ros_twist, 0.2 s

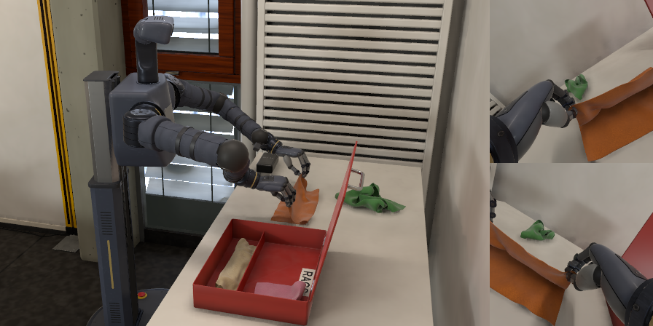R 535 -81 877, 50 13 -86, 87 -9 49, 0, tips 14 44 122, 21 54 125, 5 53 125, -13 48 122, -28 51 110. L 590 147 877, 42 -28 -86, -83 25 -49, 0, tips 15 -44 123, 21 -55 124, 5 -54 124, -12 -51 122, -27 -52 109. Base. Camera 482 -1881 1747, -5 92 -38, 100 6 0

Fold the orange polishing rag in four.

right_twist: {linear: {x: -0.040, y: 0.006, z: -0.046}, angular: {x: 0.00, y: -0.25, z: -0.04}}
right_gripper: {position: 0.000}
right_thumb: {thumb_x: 0.000, thumb_y: 0.000, thumb_z: 0.000}
right_index: {index_x: 0.000, index_y: 0.000, index_z: 0.000}
right_middle: {middle_x: 0.000, middle_y: 0.000, middle_z: 0.000}
right_ring: {ring_x: 0.000, ring_y: 0.000, ring_z: 0.000}
right_little: {little_x: 0.000, little_y: 0.000, little_z: 0.000}
left_twist: {linear: {x: -0.036, y: 0.011, z: -0.046}, angular: {x: -0.08, y: -0.26, z: 0.00}}
left_gripper: {position: 0.000}
left_thumb: {thumb_x: 0.000, thumb_y: 0.000, thumb_z: 0.000}
left_index: {index_x: 0.000, index_y: 0.000, index_z: 0.000}
left_middle: {middle_x: 0.000, middle_y: 0.000, middle_z: 0.000}
left_ring: {ring_x: 0.000, ring_y: 0.000, ring_z: 0.000}
left_little: {little_x: 0.000, little_y: 0.000, little_z: 0.000}
cmd_vel: {linear: {x: 0.000, y: 0.000}, angular: {z: 0.00}}
